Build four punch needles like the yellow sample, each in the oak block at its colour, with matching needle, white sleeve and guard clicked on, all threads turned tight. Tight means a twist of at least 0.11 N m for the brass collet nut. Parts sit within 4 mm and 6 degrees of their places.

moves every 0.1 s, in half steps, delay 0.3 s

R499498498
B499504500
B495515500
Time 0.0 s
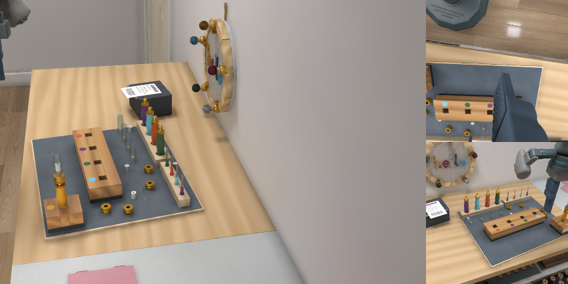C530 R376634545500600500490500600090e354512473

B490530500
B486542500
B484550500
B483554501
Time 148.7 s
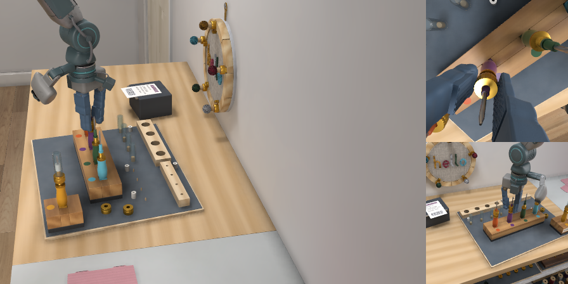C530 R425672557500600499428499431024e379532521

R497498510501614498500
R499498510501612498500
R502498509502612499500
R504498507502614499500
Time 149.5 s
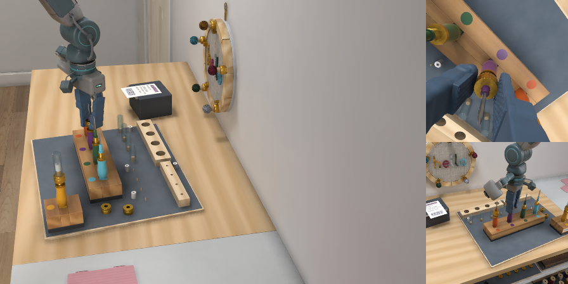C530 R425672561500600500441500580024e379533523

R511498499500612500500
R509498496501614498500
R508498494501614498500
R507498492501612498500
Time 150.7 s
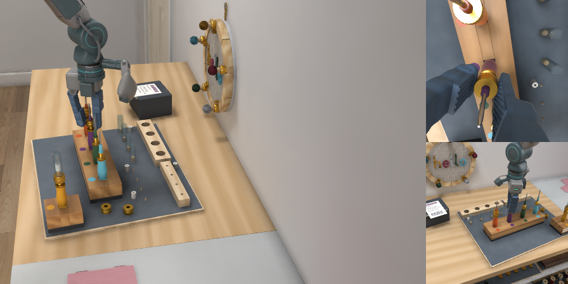C530 R430672558500600500597500477024e382534522

hold
hold
hold
R499498498501500498510
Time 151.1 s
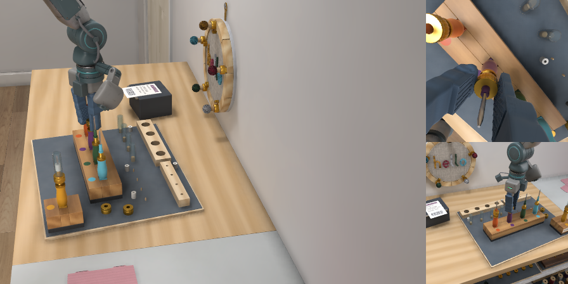C530 R429672557499600500580501440024e382533521

hold
hold
hold
R501496498498490499500
R504496499500472500500
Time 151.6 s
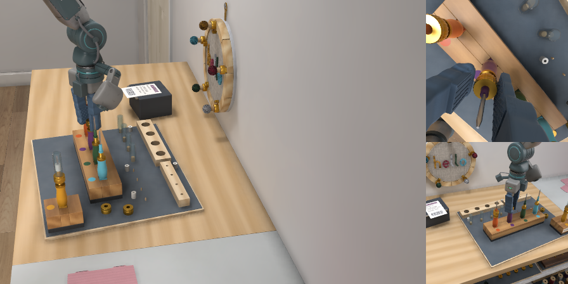C530 R430672557500600500580501440033e382533521

R506498502500444500500
R505498506500414500500
R501496511500396500500
R498496514501390498500
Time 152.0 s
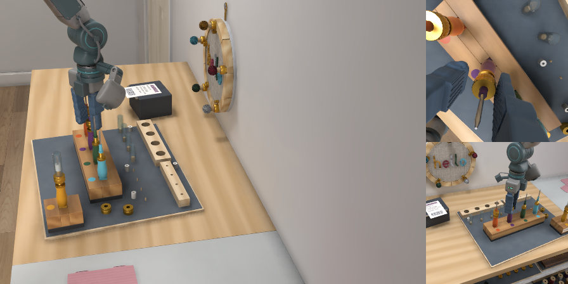C530 R430672557500600500588500452034e382534521

R494496513501386498500
R491498510500386500500
R489498509500388500500
R487498509500388500500
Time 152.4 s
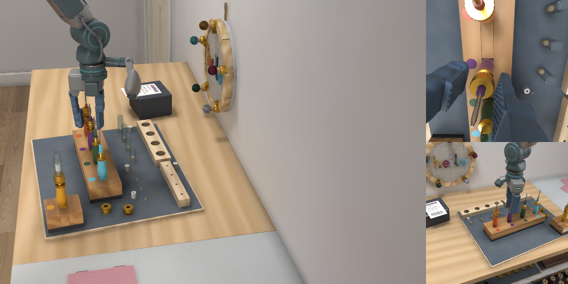C530 R431672560500600499599500517034e382534522

R486496506500386500500
R485496502500386500500
R484496497502388501500
R483498495502388501500
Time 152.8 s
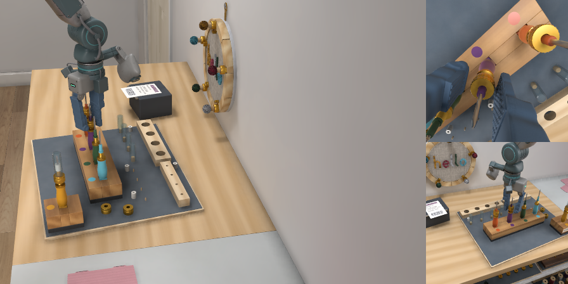C530 R429672562500600499543501590034e381534524

R483498493500386500500
R484498489500386500500
R489496488500388500500
R490498485500388500500
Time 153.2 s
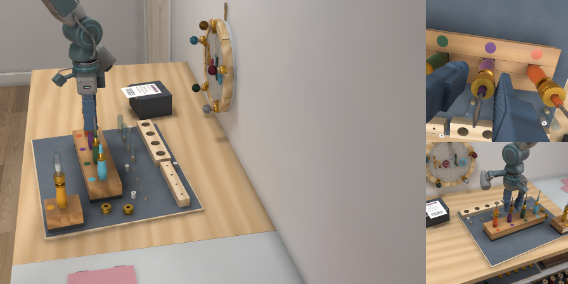C530 R425672562500600500461500592034e379533524

R492498483498388501500
R497496482498386499500
R499496483500386500500
R501498484500388500500
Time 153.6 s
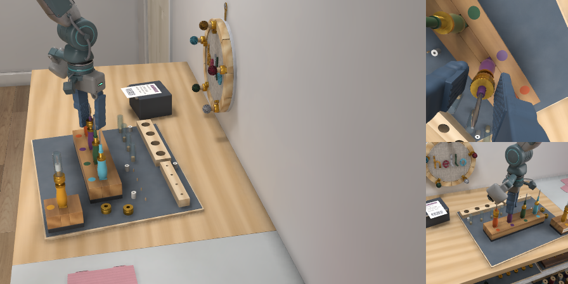C530 R423672560500600501409500541034e378532523

R504498485498388499500
R508498486498386499500
R512498489498386499500
R513498491500388500500
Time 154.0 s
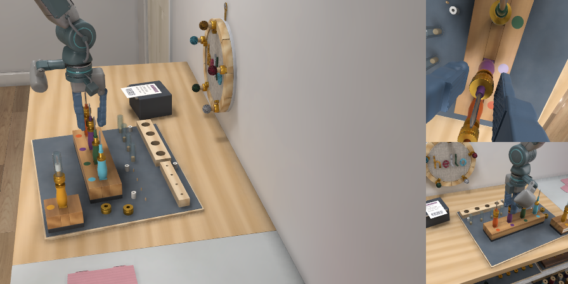C530 R423672557500600501409500459034e379531521

R512496493500388500500
R511496497498392499500
R510498501498408499500
R505498506500436500500
